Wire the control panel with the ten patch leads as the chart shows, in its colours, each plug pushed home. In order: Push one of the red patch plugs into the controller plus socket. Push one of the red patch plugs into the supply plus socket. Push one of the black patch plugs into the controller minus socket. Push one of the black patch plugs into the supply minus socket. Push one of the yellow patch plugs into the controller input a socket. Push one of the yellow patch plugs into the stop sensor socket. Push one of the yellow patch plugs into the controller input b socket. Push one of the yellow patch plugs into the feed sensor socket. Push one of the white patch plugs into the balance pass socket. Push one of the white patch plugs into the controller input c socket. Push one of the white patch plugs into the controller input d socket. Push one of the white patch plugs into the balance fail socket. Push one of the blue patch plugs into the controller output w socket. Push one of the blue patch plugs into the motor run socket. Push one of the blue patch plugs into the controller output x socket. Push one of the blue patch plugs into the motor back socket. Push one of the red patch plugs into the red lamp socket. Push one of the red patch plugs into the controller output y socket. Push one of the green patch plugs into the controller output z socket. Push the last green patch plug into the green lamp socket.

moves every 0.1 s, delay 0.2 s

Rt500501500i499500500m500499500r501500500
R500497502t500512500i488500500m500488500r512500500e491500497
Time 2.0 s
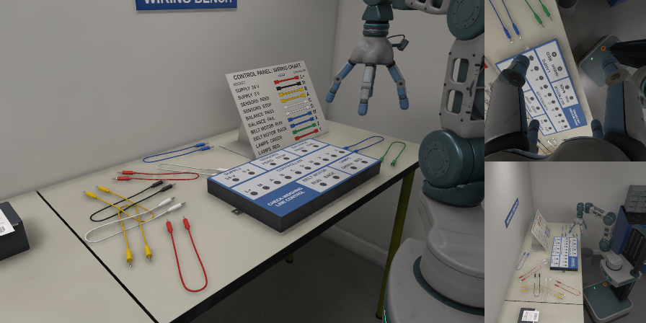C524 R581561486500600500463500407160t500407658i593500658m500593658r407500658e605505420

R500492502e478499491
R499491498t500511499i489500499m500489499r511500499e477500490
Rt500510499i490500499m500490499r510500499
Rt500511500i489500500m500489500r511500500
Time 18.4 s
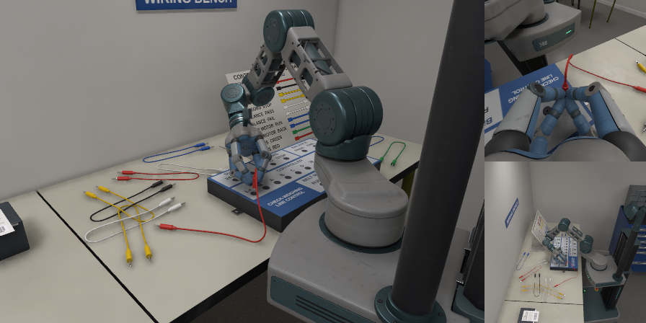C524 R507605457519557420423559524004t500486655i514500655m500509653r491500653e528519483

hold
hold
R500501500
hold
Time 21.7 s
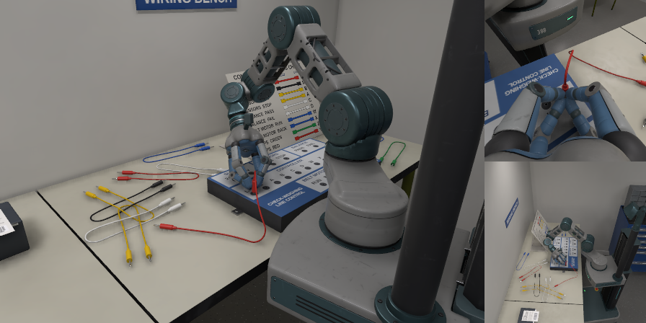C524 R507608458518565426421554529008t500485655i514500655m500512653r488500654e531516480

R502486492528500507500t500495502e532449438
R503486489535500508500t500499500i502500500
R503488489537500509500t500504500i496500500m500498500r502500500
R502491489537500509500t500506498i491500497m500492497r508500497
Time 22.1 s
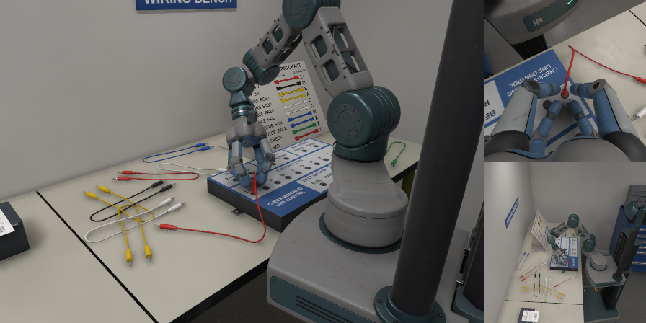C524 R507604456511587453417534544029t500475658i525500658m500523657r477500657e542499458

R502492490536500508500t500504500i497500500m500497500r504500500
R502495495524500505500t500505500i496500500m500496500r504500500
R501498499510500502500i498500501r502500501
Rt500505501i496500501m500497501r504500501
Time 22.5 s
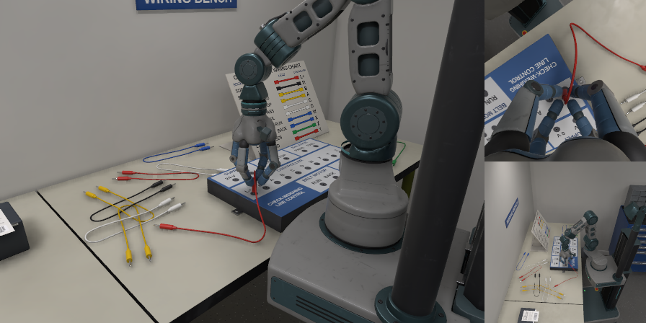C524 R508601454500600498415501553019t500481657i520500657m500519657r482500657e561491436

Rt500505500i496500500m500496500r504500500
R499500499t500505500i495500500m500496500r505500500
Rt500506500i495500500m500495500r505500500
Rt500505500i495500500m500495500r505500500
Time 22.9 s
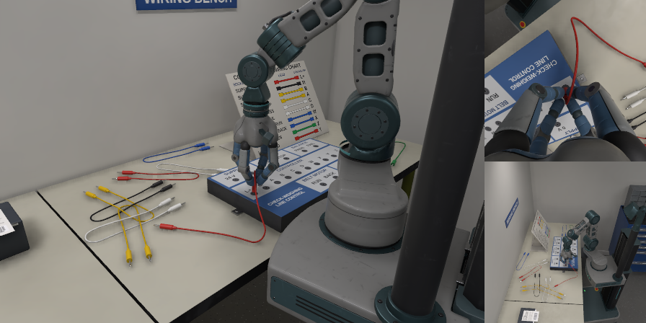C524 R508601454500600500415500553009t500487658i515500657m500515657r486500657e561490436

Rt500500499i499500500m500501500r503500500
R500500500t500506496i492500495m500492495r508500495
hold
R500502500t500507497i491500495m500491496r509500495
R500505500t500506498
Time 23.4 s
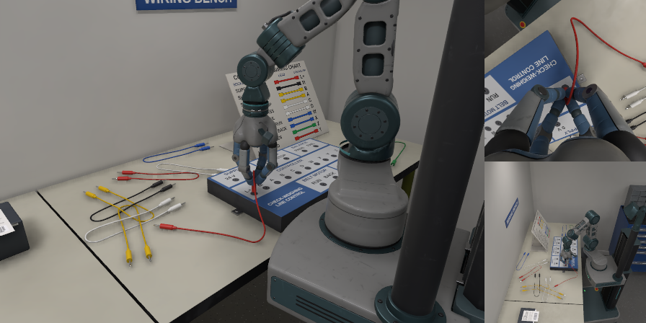C524 R508601454500600500415500553003t500490657i512500657m500512657r490500657e561490436

R500507500i492500497
R500508500
R500509500
R500511500
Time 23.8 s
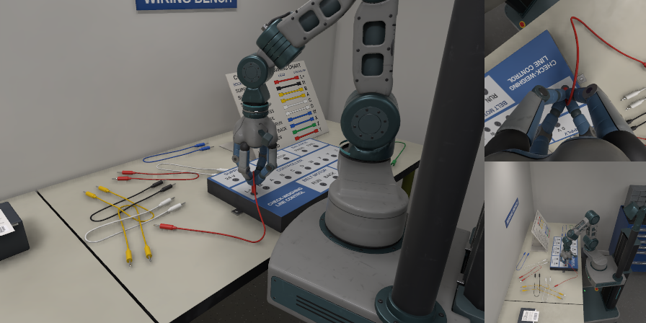C524 R508602454500600500415500553002t500491657i511500657m500512657r490500657e561490436

hold
hold
R500504500
R500501500t500503498i495500497m500495497r504500497
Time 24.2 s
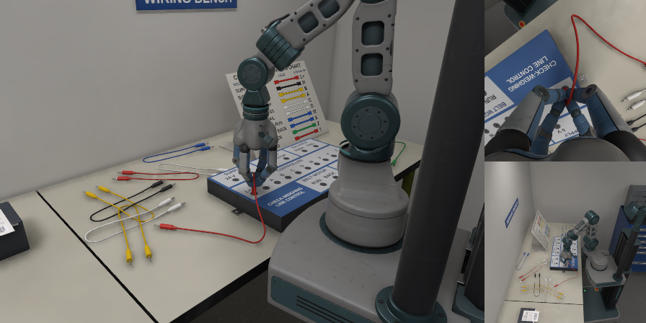C524 R508603454500600500415500553002t500491657i511500657m500512657r490500657e560491436

R500500500t500494500i504500500m500503500r495500500
Rt500489500i509500500m500509500r490500500
Rt500488500i510500500m500509500r489500501
hold
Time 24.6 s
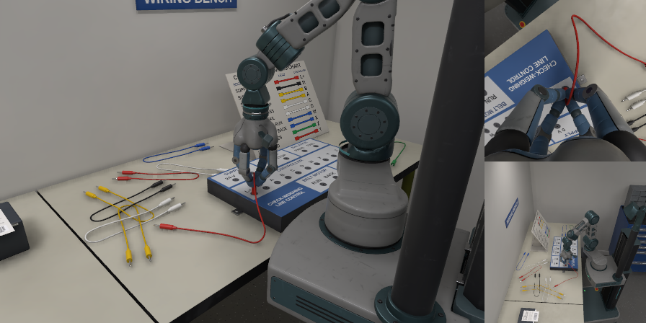C524 R508603454500600500415500553010t500486657i514500657m500515657r486500656e560491436

Rm500503501
Rt500498500i503500500m500503500r497500500
R500496500r498500500
R500492500m500502500
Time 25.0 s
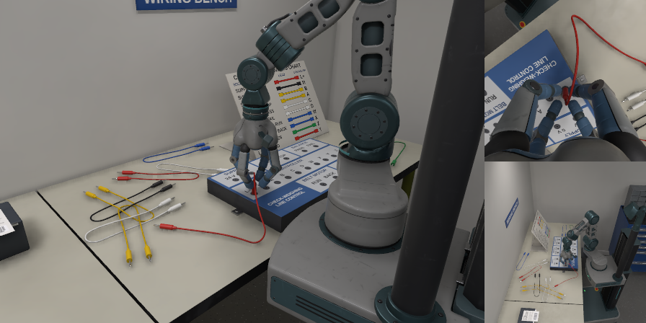C524 R508603454500600500415500553025t500478657i522500657m500522657r478500657e560491436

R500486500
R500481500
R500474500
R499471500500499501500
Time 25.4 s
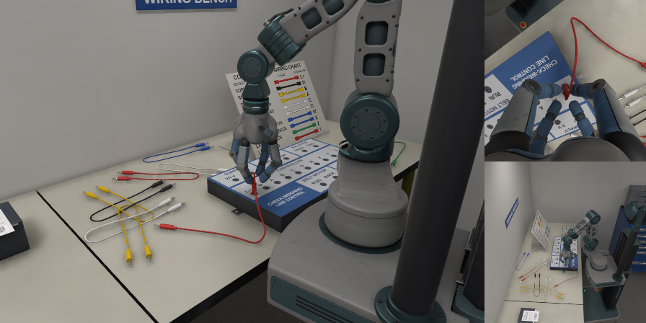C524 R508597454500600500415500553027t500477657i523500657m500523657r477500657e564490435

R496477498503497505500t500504498i493500497m500492497r508500497
R491485495506494510500t500502500i498500500m500498500r502500500
R486490491510489517500t500506497i490500495m500490495r511500495e531501493
R481492489514485521500t500512494i481500490m500481490r519500490e533500492
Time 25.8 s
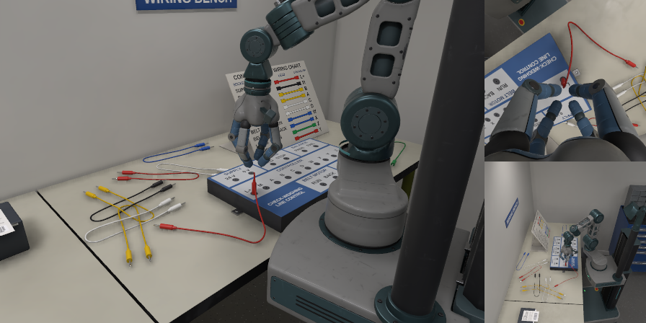C524 R506587453492600504413491549021t500479656i520500656m500519656r481500656e574491432

R478494487517483522500t500501500i498500500m500498500r502500500e526500494
R473497486518483521500t500503499i495500498m500494498r506500498e514500495
R469500485518482518500t500493504i507500505m500506504r493500504e499499494
R467502483518481515500t500495503i508500504m500508504r491500504e484499494
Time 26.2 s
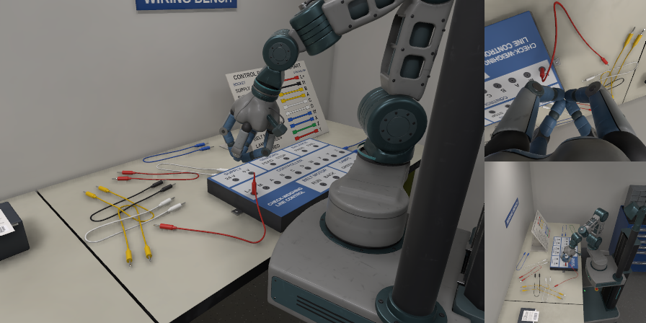C524 R495584448460589521413456521010t500484654i513500653m500513654r488500654e584491430

R463506481518480511500e470499497
R460509481517480507500e458501501
R458513481515479502500
R458516481513478497500
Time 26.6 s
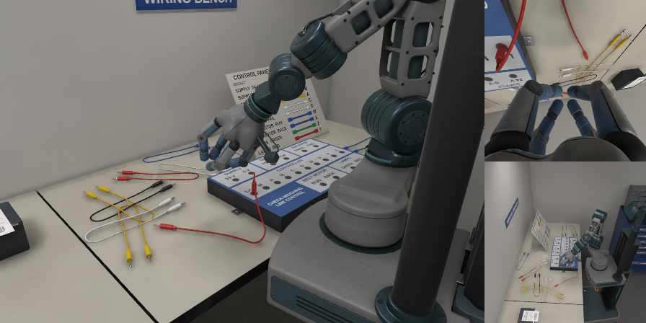C524 R479586441439575528421441484022t500479657i520500657m500520657r480500657e572490429

R460521482509478491500
R463525484505479488500
R472525489501483489500
R482522493500489491500
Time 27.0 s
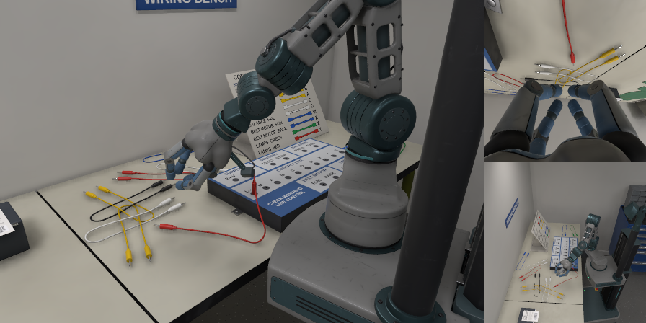C524 R462594433440578518425454451022t500479657i520500657m500521657r479500657e551493429

R492514496499494495500
R497507498
hold
hold
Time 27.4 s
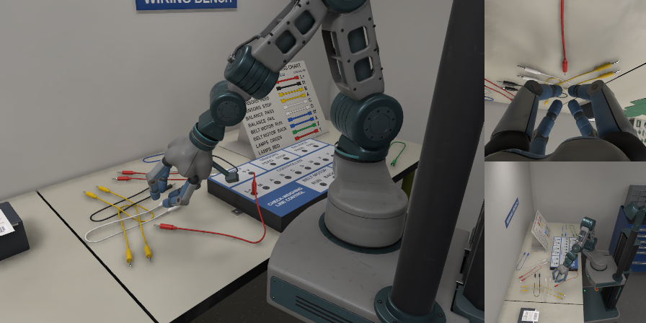C524 R457601431445583512428460444022t500479657i520500657m500521657r479500657e542494430

hold
R500515501502500507500
R501530501504501515500
R502536501505501518500
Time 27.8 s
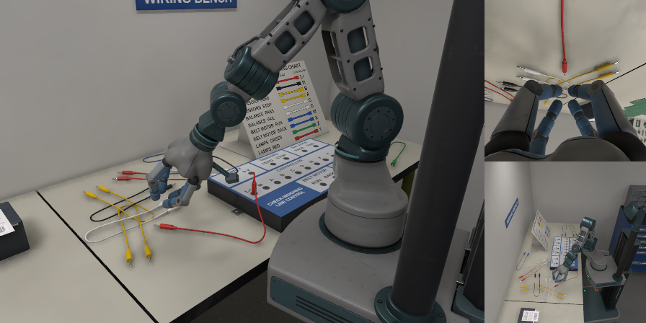C524 R457603431442581512429458443022t500479657i520500657m500521658r479500657e540495429

R502533500505500518500
R502525499503499512500e478531477
R501516498e490518490
R501508500
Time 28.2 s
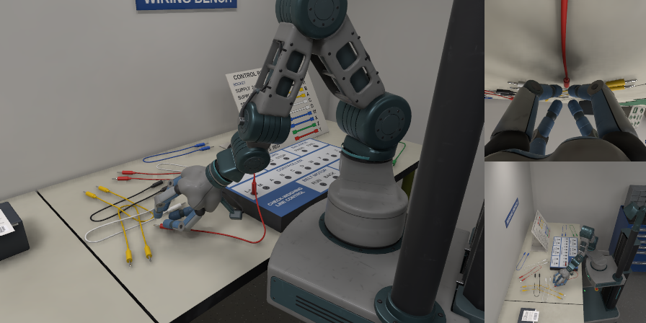C524 R457616431426565517440446441022t500479657i520500657m500521658r479500657e528507419

hold
Ri501500501
hold
Rt500498501i502500501
R500503500
R500504500
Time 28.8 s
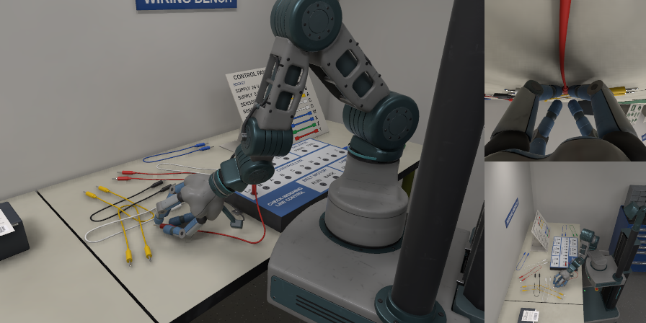C524 R457618431425564517441446440022t500480657i520500657m500521658r479500657e527509418

Ri503500501
Ri497500501m500495500r505500500
Rt500498501
Ri496500501r505500500
Rt500509496i486500492m500486492r514500492
Rt500519489i472500481m500473481r527500481
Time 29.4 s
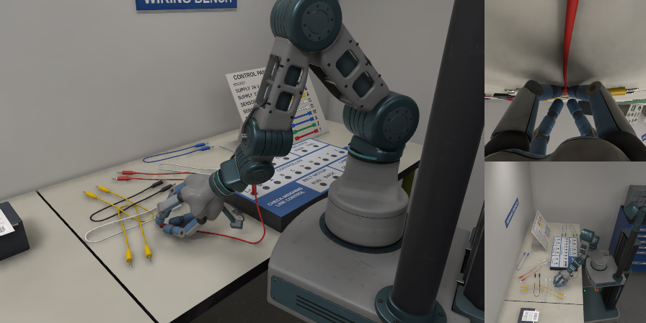C524 R457618431425564517441446440017t500481657i518500658m500517658r483500658e527509418

Rt500523485i466500473m500468475r531500475
Rt500522487i468500476m500474480r526500480
Rt500521487i468500475m500472478r527500478
Rt500522486i467500474m500471477r528500478
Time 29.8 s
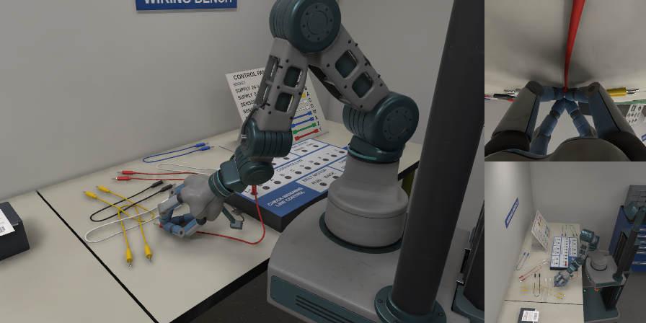C524 R457618431425564517441446440004t500485654i512500655m500509652r491500652e527509418

hold
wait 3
R501499500
R501496500
R500490500t500521488i469500477m500473480r526500480
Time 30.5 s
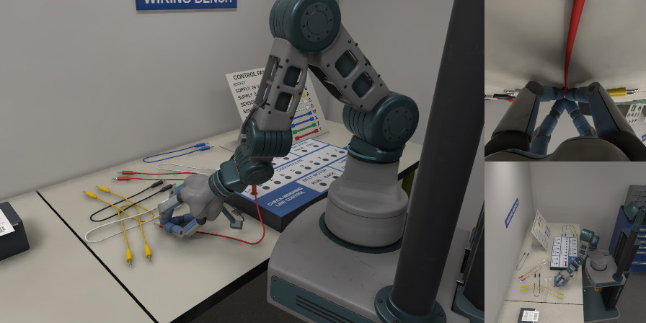C524 R457618431425564517440446441004t500485654i512500655m500508652r492500652e527509418

R500485500t500516492i476500484m500480487r519500487
R500483500t500510496i483500490m500488493r512500493
R500484500t500508496i486500492m500490494r509500495
R500490500
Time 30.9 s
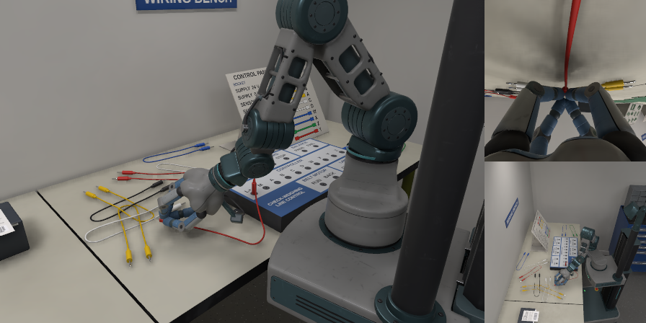C524 R458613431425564517440446441004t500485655i513500655m500509653r491500653e531505419

Rr510500494
hold
hold
hold
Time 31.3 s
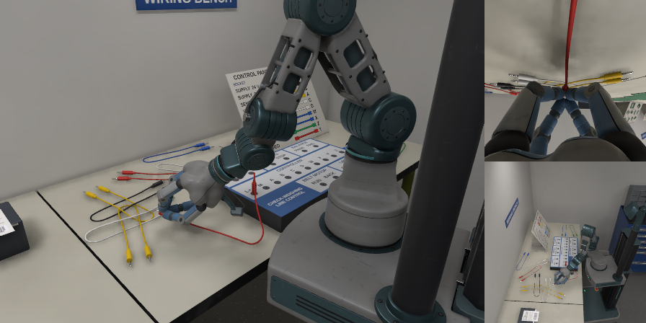C524 R458610431425564517440446441005t500485655i513500655m500509653r490500653e533503420

R501491504496504498500
R503484509491509496500
R506487514485515494500t500510495i484500490m500487492r512500492
R508495518480520492500
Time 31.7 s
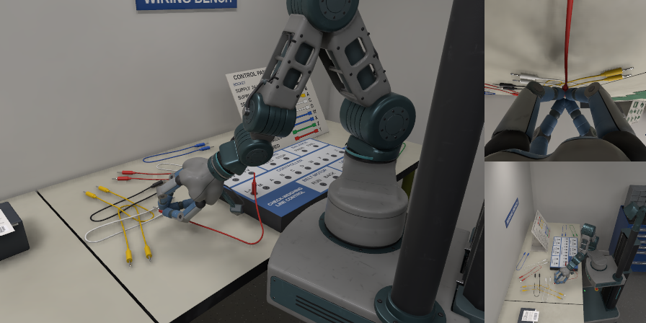C524 R458607433428567518435444448005t500485655i513500655m500509653r490500653e537499423

R509500518478523492500
R510503516477523492500t500513493i480500487m500483489r516500490
R509504514476523493500t500515491i476500484m500480486r520500487
R508503513475523493500t500518489i473500480m500476483r523500483
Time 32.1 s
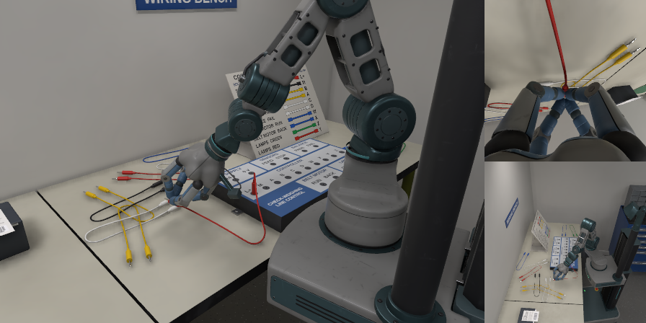C524 R463607440442580515419443490005t500485655i513500655m500509653r491500653e543496430

R508502512474523493500t500520487i469500477m500473480r526500480
R507500511474522494500t500523485i466500473m500470476r529500477
R506498512474522495500
R506495513474522495500
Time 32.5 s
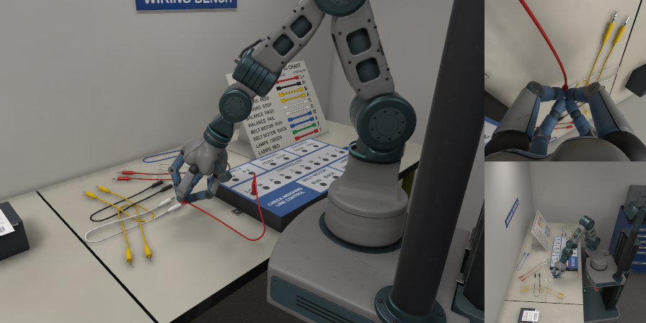C524 R466608445453588501419456539004t500485655i512500655m500509653r491500652e544496437

R506492514473521496500
R506490516473520497500
R508487519473519497500
R511484521472517498500e509510529
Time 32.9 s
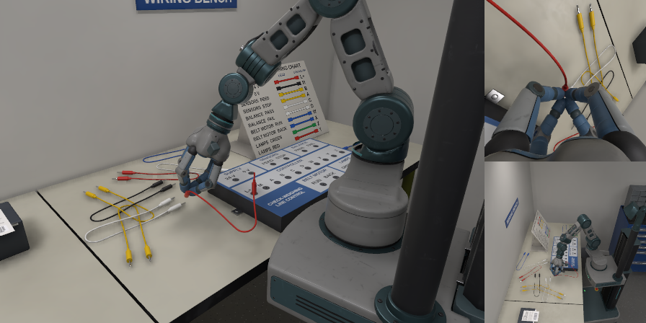C524 R469605450456588481436484575004t500485655i512500655m500509653r492500652e546498446

R515483524473516499500e512513531
R520482527474515500500
R526483530475513501500
R532486532477512501500
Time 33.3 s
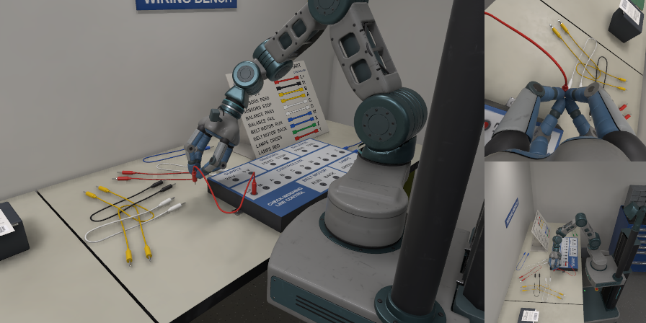C524 R475597460450577460456518588004t500485655i512500655m500509653r492500652e551502458

R541492532479510501500
R545501529482508501500
R537513522487505501500
R525522513492502501500
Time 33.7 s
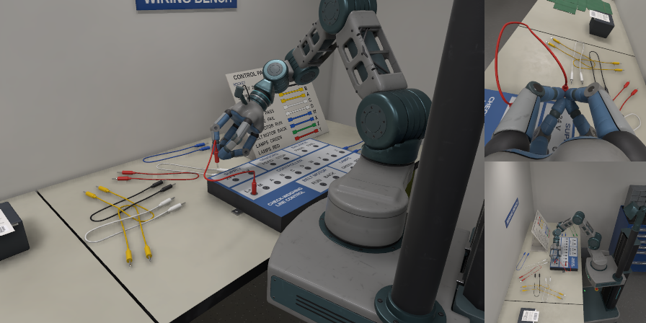C524 R492593473442562447470544584004t500485655i512500655m500509653r492500652e561509473

R512521505
R504515501499500500500t500519489i473500480m500476483r523500483
R500508500t500513493i480500487m500483490r516500490
R499504500t500509496i487500492m500490494r509500495
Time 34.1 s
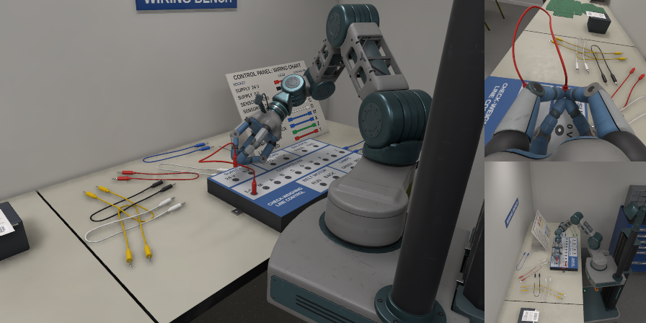C524 R499600476440557443471550581004t500485655i512500655m500509653r492500652e564516480

hold
Rr510500494
hold
hold
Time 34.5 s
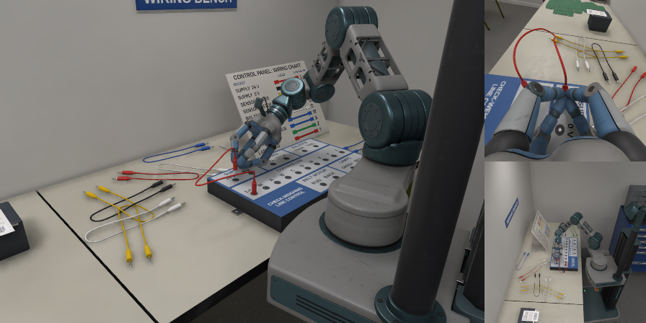C524 R499601476441557444471550582005t500485655i513500655m500510654r491500653e564517480

hold
hold
hold
hold
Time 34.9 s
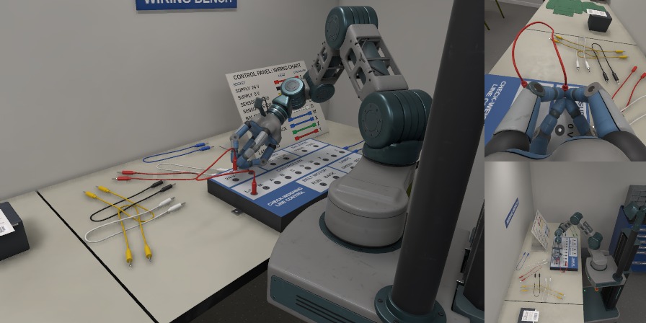C524 R499601476441557444471550582005t500485655i513500655m500510654r491500653e564517480

R500505500
R500509499
R500510499
R500508500
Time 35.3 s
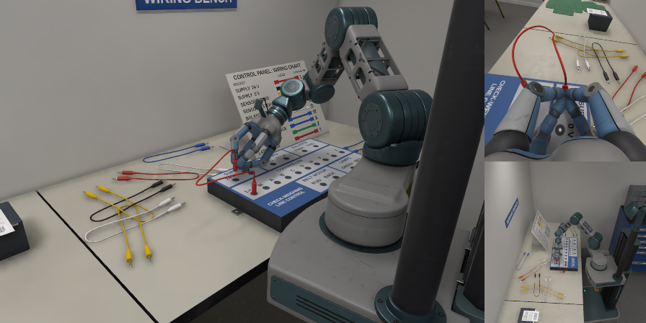C524 R499603476441557444471550581005t500485655i513500655m500510654r491500653e564518481

R500505500e502505499
Rt500510494i484500490m500487492r512500492
Rt500513492i480500487m500483489r516500489
Rt500515491i476500484m500479486r520500486
